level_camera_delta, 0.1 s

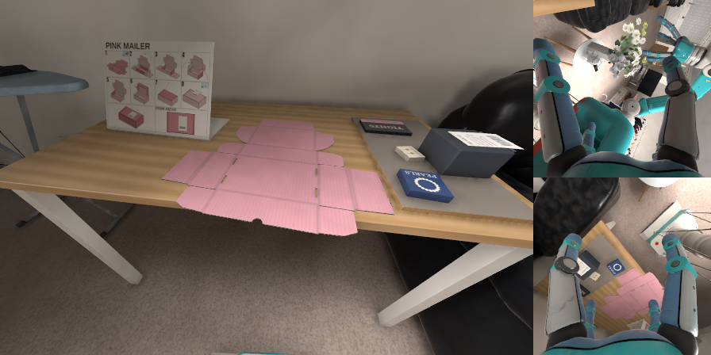R 457 -94 137, 0 100 0, -100 0 3, 126, tips 0 -73 123, 72 0 123, 0 72 123, -72 0 123. L 160 -147 219, 73 48 -48, 68 -42 61, 126, tips 0 73 123, 96 0 109, 0 -73 123, -96 0 109. Base. Head 2 40. Camera 1035, 0 64 77, 100 0 0

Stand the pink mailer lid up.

R500500500i500500500r500500500 L505460538455472477500t500500500i499500500r501500500 B500500500
